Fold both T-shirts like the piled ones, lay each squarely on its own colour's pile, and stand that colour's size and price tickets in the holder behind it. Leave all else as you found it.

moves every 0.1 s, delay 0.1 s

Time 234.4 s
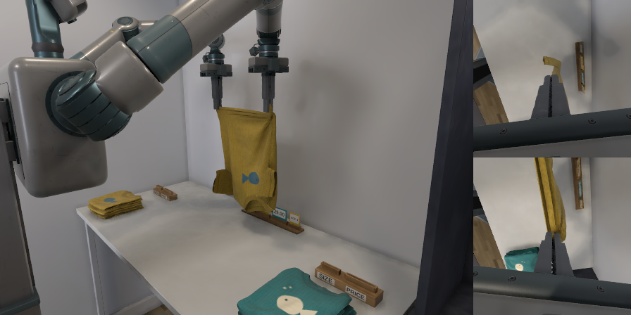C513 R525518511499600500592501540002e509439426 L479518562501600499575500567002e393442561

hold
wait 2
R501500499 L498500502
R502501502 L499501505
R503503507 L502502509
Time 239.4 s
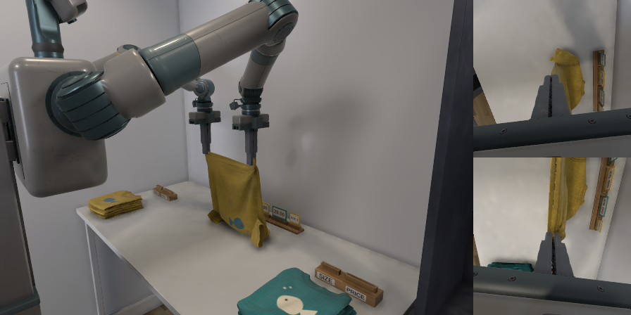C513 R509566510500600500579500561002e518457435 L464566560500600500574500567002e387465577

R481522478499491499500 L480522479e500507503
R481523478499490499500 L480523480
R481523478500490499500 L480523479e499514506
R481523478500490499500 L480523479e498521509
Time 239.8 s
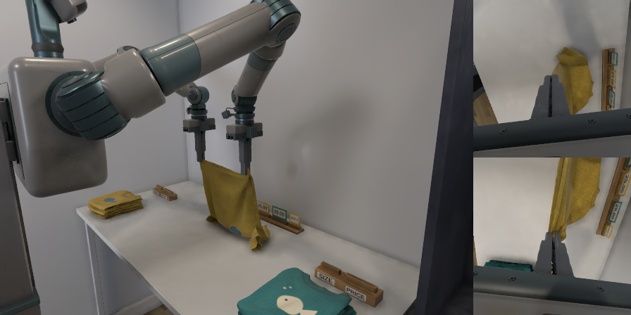C513 R503574503501600500572499569002e519458434 L458574552500600500574500567002e386467578

R481522477500490499500 L481522478501500499500
R481523477500490499500e507512497 L481522478
R481523476500489499500e511520494 L481522478
R482522478500490499500e514525492 L482521479501500499500
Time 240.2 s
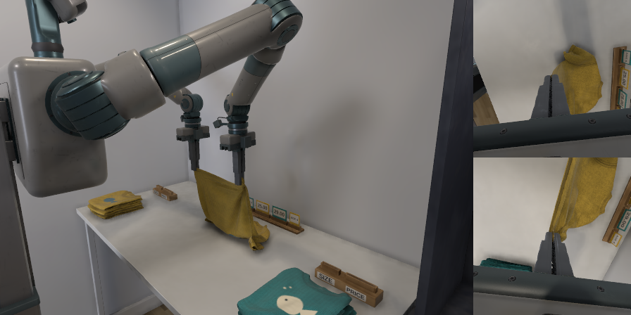C513 R498580497501600501566499575002e521461432 L453580546501600501574499567002e386472580

R487516483500492499500e512521493 L487516484
hold
hold
L497501499
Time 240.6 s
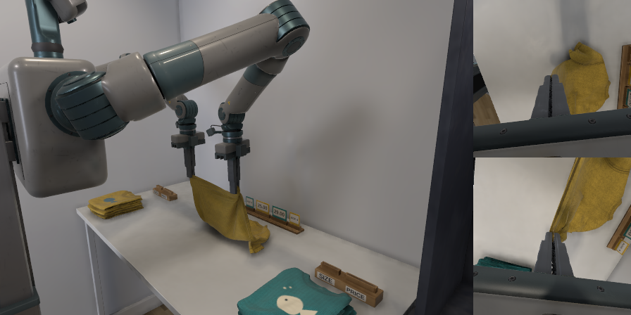C513 R495584493502600501561498579002e523466431 L450584542501600501574498567002e387473580

hold
hold
hold
hold
R495507492500496499500e506512497 L494506493e500512504
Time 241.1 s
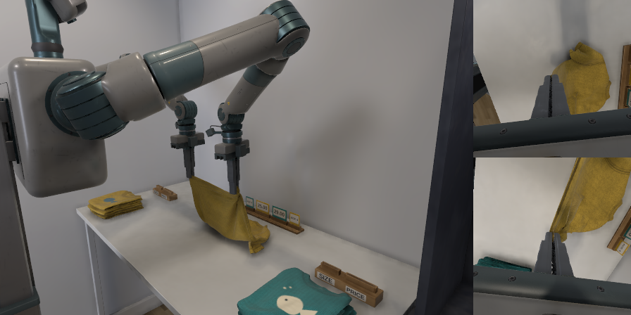C513 R495584493502600501561498579002e524466431 L450584542501600501574498567002e387474580

R489514486500493499500e510522494 L488513487501500500500e500522507
R484520480500491499500e514531491 L484519482501500499500
R483521478500490498500e515536490 L482522479
R482522477500489498500e515538489 L482522478502500499500
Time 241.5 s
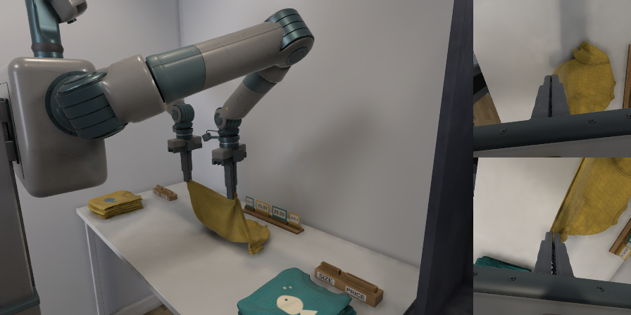C513 R491589488502600502555497583002e527473428 L447589538502600502574497567002e387479582

R482523477501489498500e515541487 L481522478
R482523478501490499500e512543489 L481522478502500499500
R482523478501490498500e512543488 L482522479
R482523479501491498500e510544489 L482523479501500498500
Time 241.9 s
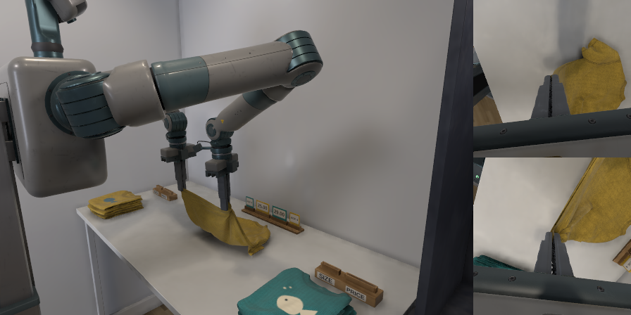C513 R486597482504600503546495589002e531485425 L442596531503600504574495567002e390484581

R482523479501491497500e508547490 L482523480501500498500
R483523480501491497500e507548489 L482523480502500498500
R483523480501492497500e505549489 L482523480502500498500e506535502
R484522480501492497500e504548488 L482522480502500498500e503543503
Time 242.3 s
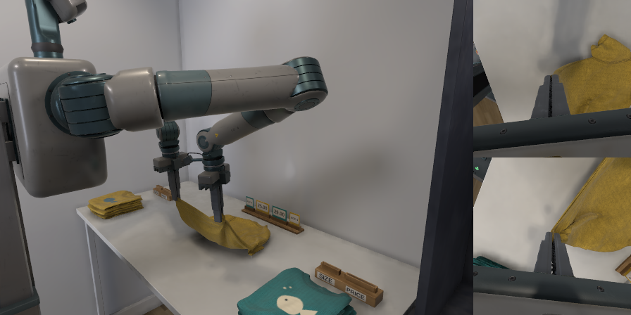C513 R481604476506600505538493592002e534499421 L437603525505600505574493567002e393491581

R483522480501492497500e502548488 L482522481502500498500
R483522481500492497500e501549487 L483522482502500498500
R483522481501492497500e499549486 L483522482502500498500
R484522481501492497500e497549485 L484521482502500498500
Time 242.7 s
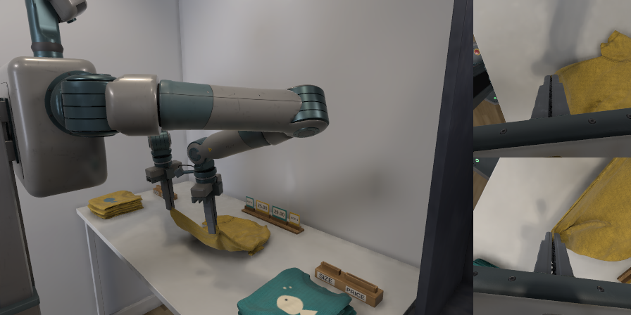C513 R475612469508599507530491595002e534514418 L431611519508599507574490566002e394504581

R484521481501492497500e495548485 L484521481502500498500
R485520482501493497500e494547483 L484521482502500498500
R485520482501493497500e491547483 L484521482502499498500
R485520483501493497500e490547481 L484520483502499498500
